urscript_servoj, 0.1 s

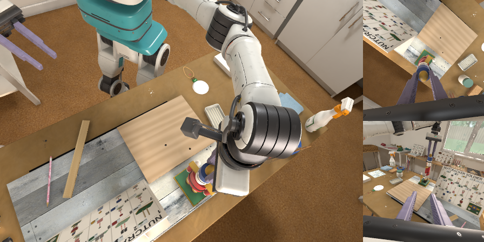R joints 122 39 -130 114 16 22 80, 428 44 337, 6 91 -40, 100 -6 0, 40. L joints 108 55 -87 37 -98 109 -93, 498 591 338, -1 0 -100, -96 -27 1, 33. Torso joints 358. Base. Camera 635 518 801, -43 -9 -90, -43 90 11
servoj([2.1310, 0.6853, -2.2661, 1.9916, 0.2851, 0.3782, 1.3978]) # right
rq_move(175) # right
servoj([1.8793, 0.9518, -1.5133, 0.6489, -1.7166, 1.9085, -1.6176]) # left
rq_move(189) # left
set_torso([0.358])
set_base([0.000, 0.000, 0.0000])

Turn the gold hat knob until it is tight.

servoj([2.1293, 0.6850, -2.2659, 1.9905, 0.2852, 0.3787, 1.3974]) # right
servoj([1.8802, 0.9616, -1.5162, 0.6666, -1.7108, 1.9026, -1.1117]) # left
set_base([0.000, 0.000, 0.0003])
